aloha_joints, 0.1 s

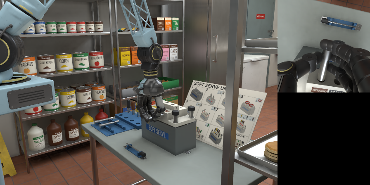R joints 33 38 11 122 -20 21 -92, 560 -216 172, 1 -1 -100, 6 100 -1, 15, tips 0 -14 174, 30 1 173, 0 25 179, -30 18 179. Torso joints 615. Base. Camera -204 -892 527, 69 68 -23, 70 -72 -3
[0.574, 0.657, 0.198, 2.129, -0.343, 0.371, -1.612, 0.10, 0.000, -0.014, 0.174, 0.030, 0.001, 0.173, 0.000, 0.025, 0.179, -0.030, 0.018, 0.179, 0.615, 0.000, 0.000, 0.000]

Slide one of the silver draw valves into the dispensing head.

[0.570, 0.648, 0.190, 2.147, -0.337, 0.346, -1.591, 0.00, 0.000, 0.009, 0.162, 0.030, 0.001, 0.172, 0.000, 0.005, 0.172, -0.030, 0.000, 0.171, 0.615, 0.000, 0.000, 0.000]
